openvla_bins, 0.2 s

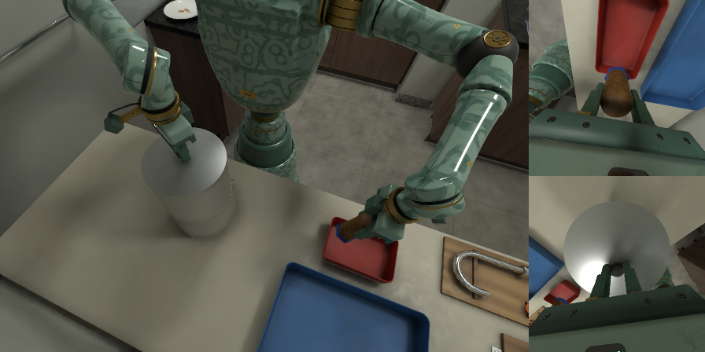R -184 -52 585, -1 52 85, -65 -65 39, 23. L 231 115 626, -25 42 87, -39 78 -49, 45. Base. Camera 773, 0 -53 -85

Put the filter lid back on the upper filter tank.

128 129 128 128 128 128 0 128 128 128 128 128 128 81 128 128 128
